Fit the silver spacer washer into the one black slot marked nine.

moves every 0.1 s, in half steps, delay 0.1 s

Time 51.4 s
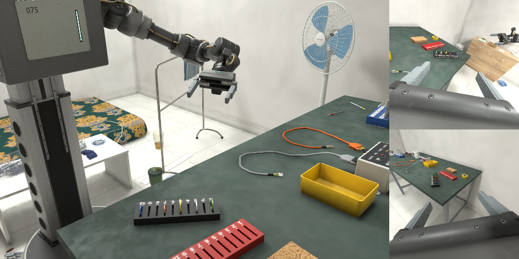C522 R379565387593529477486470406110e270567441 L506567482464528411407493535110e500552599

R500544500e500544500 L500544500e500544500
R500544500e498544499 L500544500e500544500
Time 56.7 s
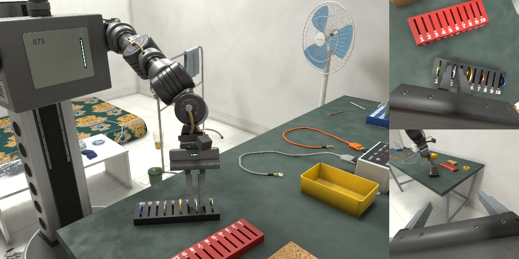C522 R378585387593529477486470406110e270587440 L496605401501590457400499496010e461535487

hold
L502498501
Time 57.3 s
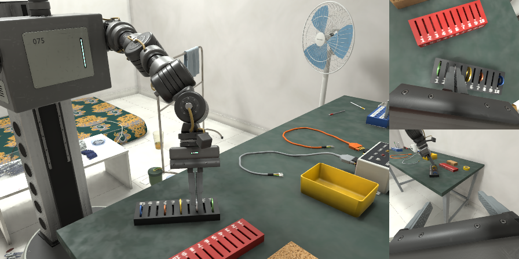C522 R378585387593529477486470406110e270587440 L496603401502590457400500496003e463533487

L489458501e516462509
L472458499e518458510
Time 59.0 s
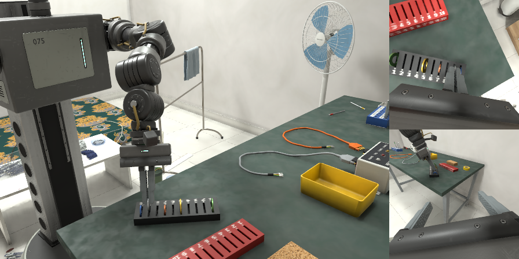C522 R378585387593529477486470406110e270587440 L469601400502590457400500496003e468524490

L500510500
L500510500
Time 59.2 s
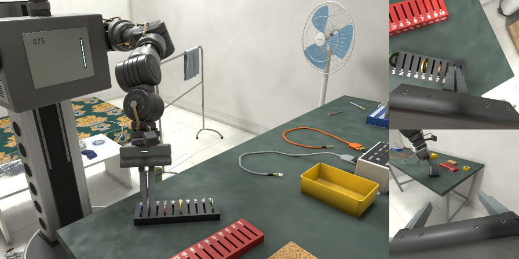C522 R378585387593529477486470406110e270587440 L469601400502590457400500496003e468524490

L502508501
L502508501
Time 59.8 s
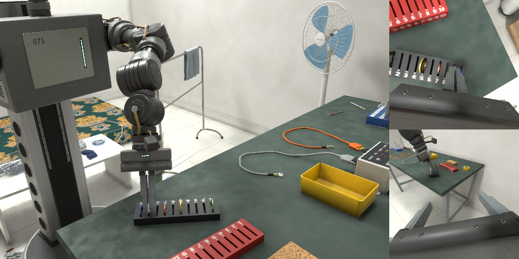C522 R378585387593529477486470406110e270587440 L469604400502590457400500496003e468526490

hold
hold
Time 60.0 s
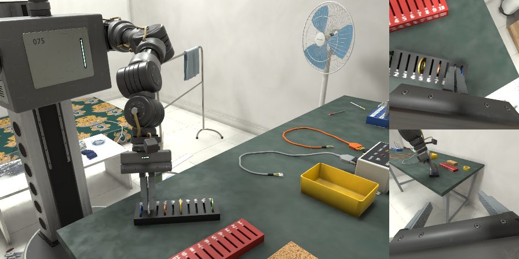C522 R378584387593529477486470406110e270587440 L469605400502591458400500496003e467527489

hold
L500502500500500500510
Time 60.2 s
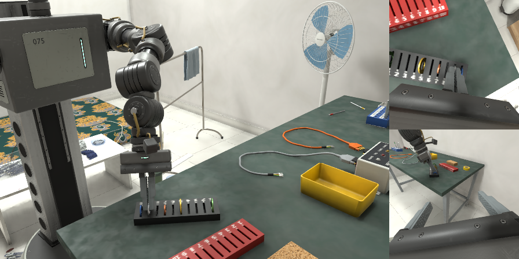C522 R378585387593529477486470406110e270587440 L469605400502591458400501496003e467527489

L500502500500500500506
hold
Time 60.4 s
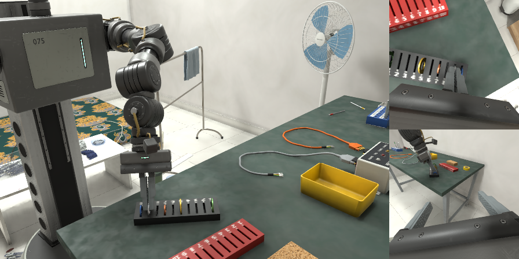C522 R378584387593529477486470406110e270587440 L469605400502591458400501496006e467527489

hold
hold
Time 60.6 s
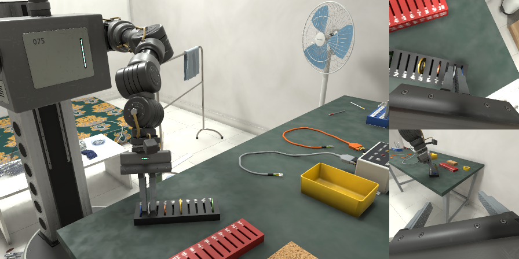C522 R378585387593529477486470406110e270587440 L469605400502591458400501496007e467527489

hold
L500494503
L501484508
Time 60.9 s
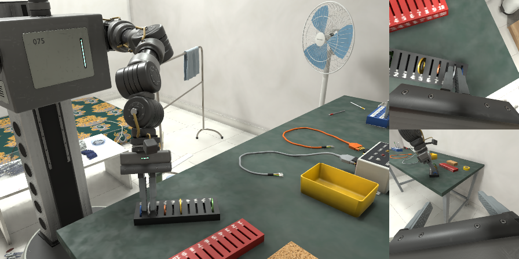C522 R378584387593529477486470406110e270587440 L469605400502591458400501496007e467527489

L500466516
L500444524
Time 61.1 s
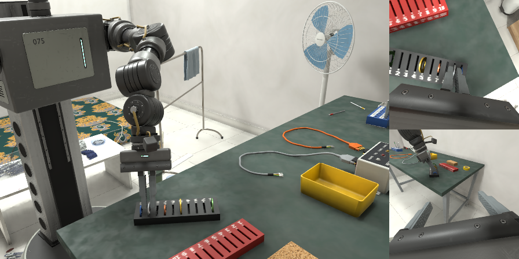C522 R378585387593529477486470406110e270587440 L469603401502591458400501496007e468526490

L496422531
L496408539
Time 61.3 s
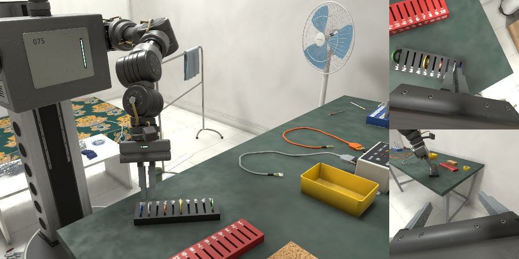C522 R378585387593529477486470406110e270587440 L469598403503591458400501496007e471522492

L493410542
L491424540
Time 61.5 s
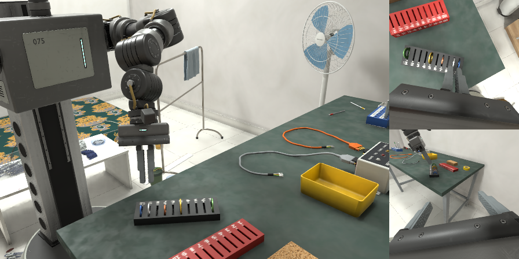C522 R378585387593529477486470406110e270587440 L468588407503590457400501496007e475516495

L491446535
L493462526
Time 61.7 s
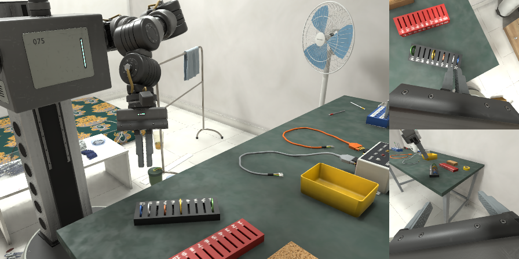C522 R378584387593529477486470406110e270587440 L467582411503590457400501496007e478511499

L497478516
hold
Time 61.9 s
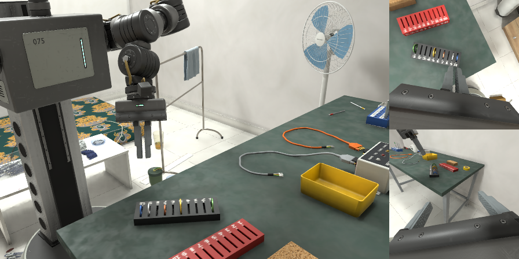C522 R378584387593529477486470406110e270587440 L467578413503590457400501496007e480508501

hold
hold
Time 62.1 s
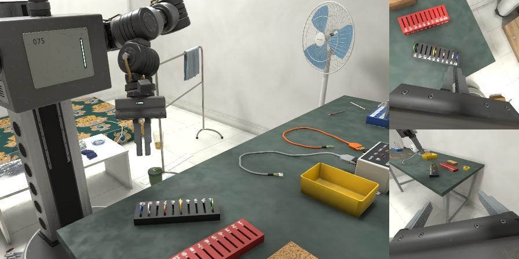C522 R378585387593529477486470406110e270587440 L466578413502591458400501496007e481507501

L499500502
L499500502
hold
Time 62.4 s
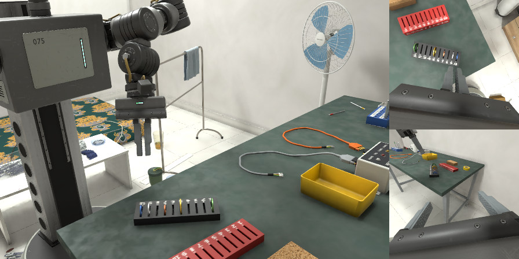C522 R378585387593529477486470406110e270587440 L466578413502591458400501496007e481507501

hold
hold
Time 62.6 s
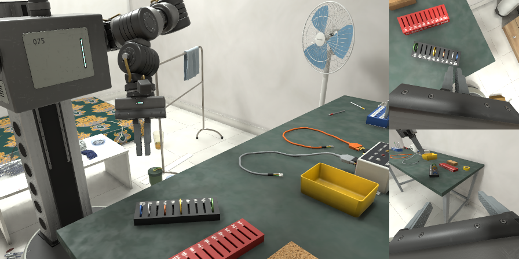C522 R378584387593529477486470406110e270587440 L466578414502591458400501496007e481507501

hold
hold
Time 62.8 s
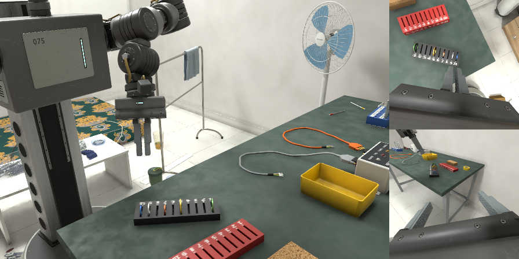C522 R378585387593529477486470406110e270587440 L466578414502591458400501496007e481507501

hold
hold
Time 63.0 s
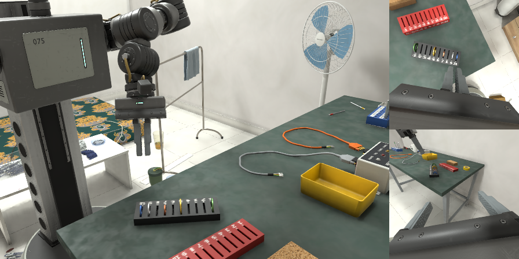C522 R378585387593529477486470406110e270587440 L466578414502591458400501496007e481507501

hold
hold
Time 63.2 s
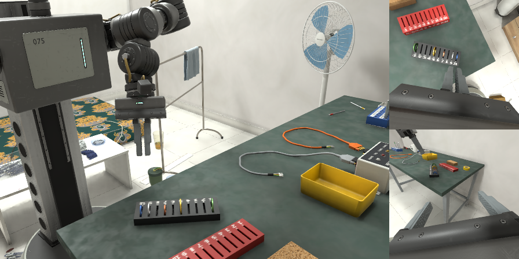C522 R378585387593529477486470406110e270587440 L466578414502591458400501496007e481507501

done
